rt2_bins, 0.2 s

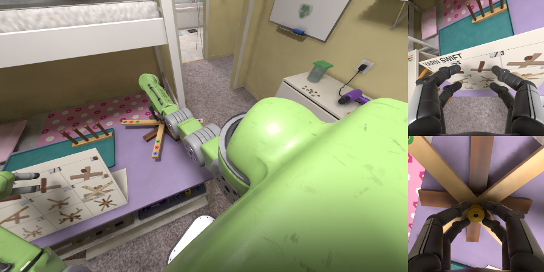R 682 -360 84, 1 0 -100, -100 -5 -1, 23, tips 19 -19 146, 18 19 147, -18 19 147, -18 -20 147. L 600 193 295, 57 0 -82, -54 -75 -38, 56, tips 18 36 146, 18 -36 146, -18 -36 146, -18 36 146. Base. Head -50 52. Camera 83 -59 702, 39 -47 -79, -77 -64 0

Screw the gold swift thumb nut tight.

0 128 129 129 128 128 128 222 128 131 128 128 125 128 128 125 128 128 131 128 128 128 128 128 128 128 142 128 128 128 128 128 128 128 128 128 128 128 128 128 128 128 128 128
